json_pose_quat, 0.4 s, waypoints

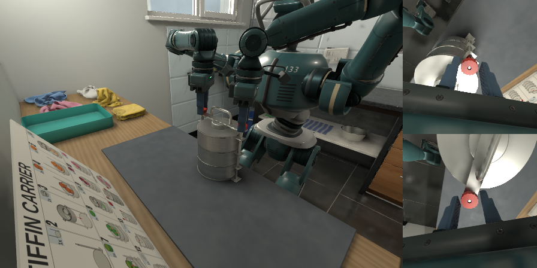R 407 -82 209, 0 0 -100, 86 51 0, 35. L 405 86 210, 0 0 -100, 89 46 0, 35. Base. Camera 815 368 433, -59 -66 -47, -75 66 1
{"right": {"position": [0.407, -0.082, 0.209], "rotation": [0.000, -0.496, -0.868, 0.000], "gripper": 0.035}, "left": {"position": [0.405, 0.086, 0.210], "rotation": [0.002, -0.518, -0.855, 0.001], "gripper": 0.035}, "base": [0.000, 0.000, 0.000]}

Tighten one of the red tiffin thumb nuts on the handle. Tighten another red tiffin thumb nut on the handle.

{"right": {"position": [0.407, -0.082, 0.208], "rotation": [0.000, -0.699, -0.716, 0.000], "gripper": 0.021}, "left": {"position": [0.405, 0.087, 0.208], "rotation": [0.002, -0.718, -0.696, 0.000], "gripper": 0.021}}
